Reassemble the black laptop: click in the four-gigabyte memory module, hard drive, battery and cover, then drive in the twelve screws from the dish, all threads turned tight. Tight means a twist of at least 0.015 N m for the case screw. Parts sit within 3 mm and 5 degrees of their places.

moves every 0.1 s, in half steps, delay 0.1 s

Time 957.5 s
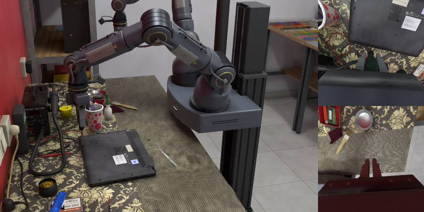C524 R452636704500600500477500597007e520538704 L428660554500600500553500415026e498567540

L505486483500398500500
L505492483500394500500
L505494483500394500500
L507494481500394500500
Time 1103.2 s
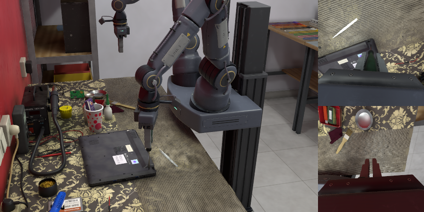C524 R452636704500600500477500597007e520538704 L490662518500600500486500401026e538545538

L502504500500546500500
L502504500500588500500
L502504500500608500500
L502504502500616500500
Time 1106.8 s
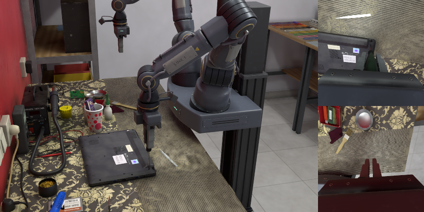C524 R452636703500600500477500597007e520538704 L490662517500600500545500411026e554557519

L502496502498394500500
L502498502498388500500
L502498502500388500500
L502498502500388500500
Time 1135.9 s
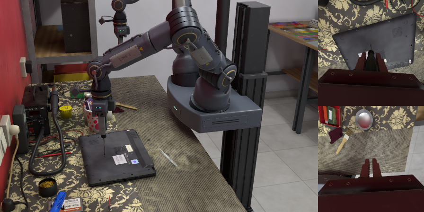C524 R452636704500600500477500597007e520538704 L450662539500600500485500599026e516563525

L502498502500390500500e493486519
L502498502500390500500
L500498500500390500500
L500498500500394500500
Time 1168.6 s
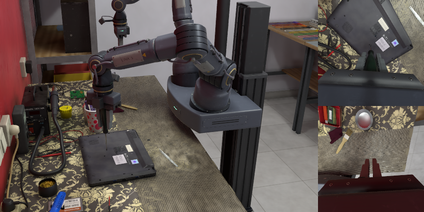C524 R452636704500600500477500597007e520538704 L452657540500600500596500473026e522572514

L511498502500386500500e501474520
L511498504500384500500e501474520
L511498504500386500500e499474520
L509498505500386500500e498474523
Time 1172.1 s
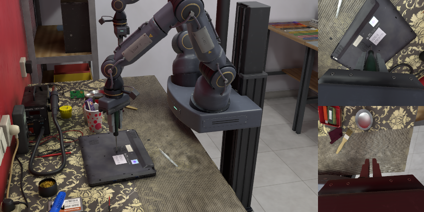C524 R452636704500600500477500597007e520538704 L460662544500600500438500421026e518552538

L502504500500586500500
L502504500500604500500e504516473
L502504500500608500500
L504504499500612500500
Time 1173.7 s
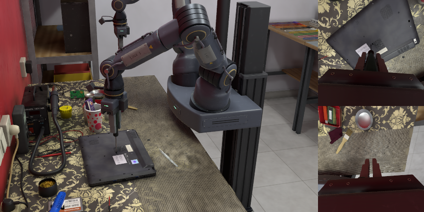C524 R452636704500600500477500597007e519538704 L460662544500600500555500583026e523565520

L502504500500610500500
L502504500500610500500
L502504500500610500500e504530477
L502504500502610500500
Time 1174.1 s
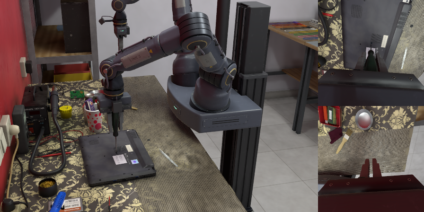C524 R452636704500600500477500597007e520538704 L460663543500600500599500516026e524570515

L502504500502608500500
L502504500500612500500e502530477
L502504500500610500500
L502504500502610500500
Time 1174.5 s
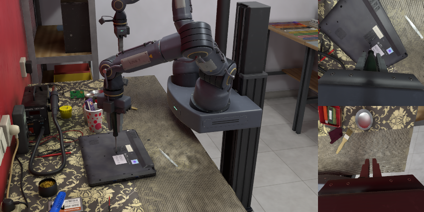C524 R452636704500600500477500597007e520538704 L460663543500600500585500448026e525574512

L504504499502612500500
L504504501500610500500e503532481
L504504501500602500500
L502504500500564500500
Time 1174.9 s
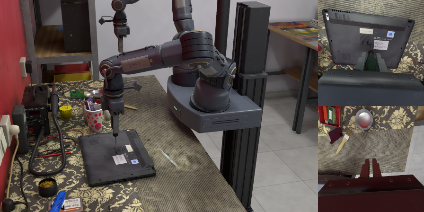C524 R452637704500600500477500597007e520538704 L460663543500600499511499401026e526580508

L502504500502524500500
hold
hold
L502498500
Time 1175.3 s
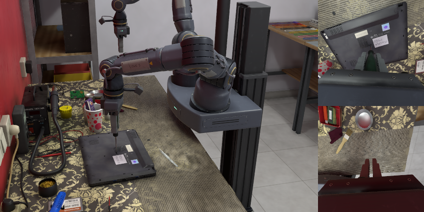C524 R452636704500600500477500597007e520538704 L460663543500600500492500400026e526581507

L502494500500492500500
L502492500500454500500
L502494500500414500500e498480511
L502498500500394500500
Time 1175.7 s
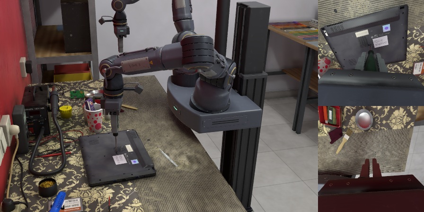C524 R452636704500600500477500597007e520538704 L460662543500600500514500401026e526579509

L504500499500390500500
L504498501500392500500e497476517
L502496502498390500500
L502498500500390500500
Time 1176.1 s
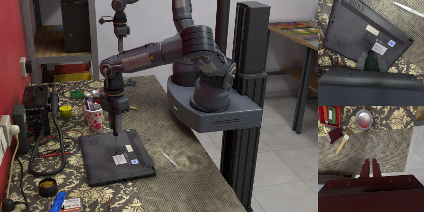C524 R452636704500600500477500597007e520538704 L460662543500600500575500434026e526574511

L502498500500390500500e497478517
L502498500500390500500
L502498502500390500500
L502498502500390500500
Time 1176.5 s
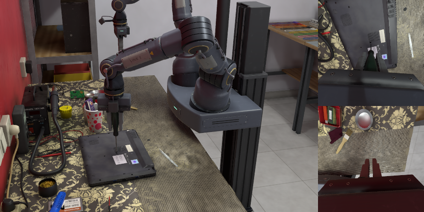C524 R452636704500600500477500597007e520538704 L460662543500600500600500509026e525569515

L502498502500392500500e495482519
L502498502500392500500
L502498502500392500500
L502498502500392500500
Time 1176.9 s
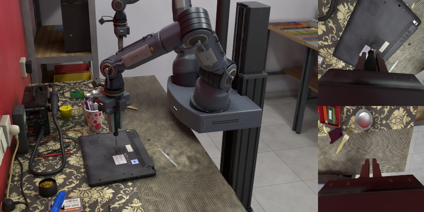C524 R452636704500600500477500597007e520538704 L461662543500600500553500585026e524563521

L502498502500390500500e493484517
L500498502500392500500
L500500502500392500500
L500498500500392500500
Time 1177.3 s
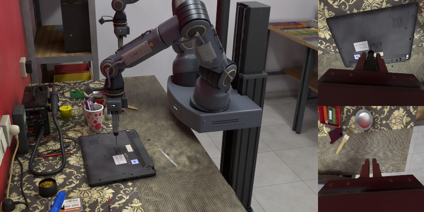C524 R452636704500600500477500597007e520538704 L460662544500600500475500597026e522559526

L502498500500390500500e495488519
L500498500500390500500
L502498500500392500500
L500498500498390500500
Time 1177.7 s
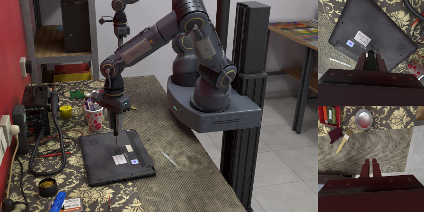C524 R452636704500600500477500597007e520538704 L460662544500600500418500557026e521557529

L500498502498392500500e493488519
L502498500500392500500
L502498498500390502500
L500498500500392502500
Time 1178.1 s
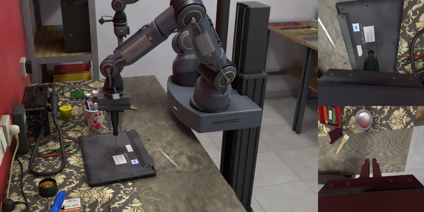C524 R452636704500600500477500597007e520538704 L460662544501600500402501479026e520554534

L502500502500400500500
L502502500500436500500
L502506500500478500500
L502506500
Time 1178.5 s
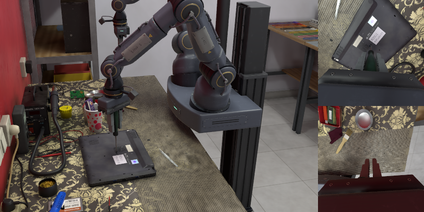C524 R452636704500600500477500597007e520538704 L460662544500600500438500421026e518551539

L502504500500508500500
L502506500500546500500e501512484
L502506500500586500500
L504506499500608500500
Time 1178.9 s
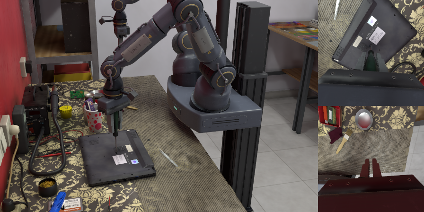C524 R452637704500600500477500597007e520538704 L460663544500600500423500436026e519553536

L504506499500612500500
L504506499500614500500e505516471
L504506499500612500500
L504506499500610500500
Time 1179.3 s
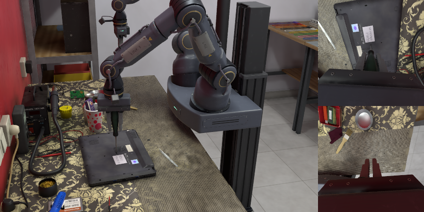C524 R452636704500600500477500597007e520538704 L460663544500600500401500512026e520555531

L504506499500612500500
L504506499500612500500e506522473
L504506499500612500500
L504506499500610500500
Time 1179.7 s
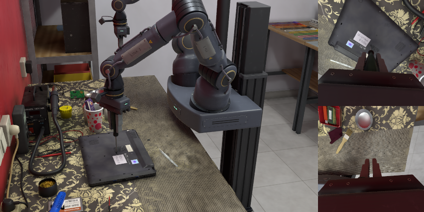C524 R452637704500600500477500597007e520538704 L460663544500600500441500581026e522559527

L504506497500612500500
L504506497500612500500e503524471
L504506497500612500500
L502506498500612500500
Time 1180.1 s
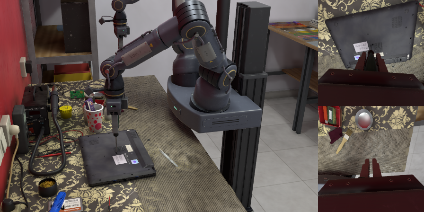C524 R452636704500600500477500597007e519538704 L461663544500600500518500598026e523562522

L502506498500612500500
L502506498500612500500e504530475
L502506498500612500500
L502506498500612500500
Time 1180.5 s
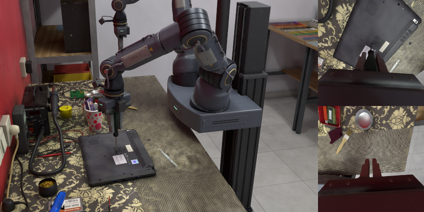C524 R452637704500600500477500597007e520538704 L460663543500600500584500554026e524567517

L502506500500612500500e502528475
L502506500500614500500
L502506500500610500500
L502506498500612500500e504532477
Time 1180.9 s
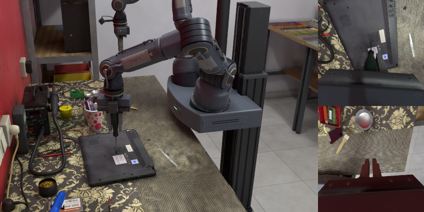C524 R452636704500600500477500597007e520538704 L460663543500600500597500477026e525572513

L502506498500612500500
L502506498502612500500
L502506500500612500500
L502506500500614500500e501534482
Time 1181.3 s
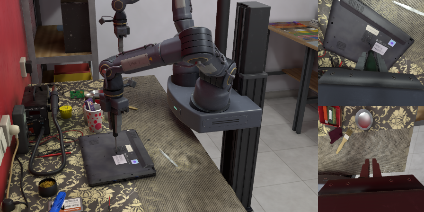C524 R452636704500600500477500597007e520538704 L460663543500600500550500413026e525577510

L502506500500606500500
L504506499500566500500
L504506499500526502500
hold
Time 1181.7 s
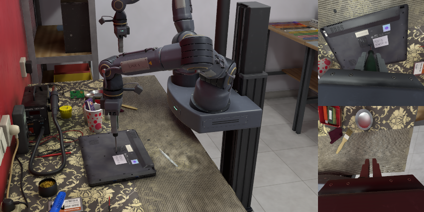C524 R452636704500600500477500597007e520538704 L460663543500600500494500400026e525581508

hold
hold
L502500498
L502494498500494500500
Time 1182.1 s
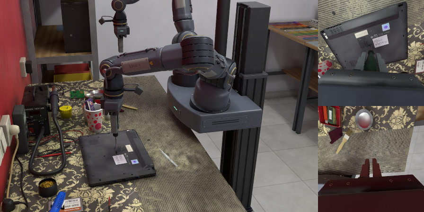C524 R452637704500600500477500597007e520538704 L460663543500600500492500400026e526581508

L502492500500456500500
L502494500500414500500e498482511
L502496502500394500500
L504498499500392500500
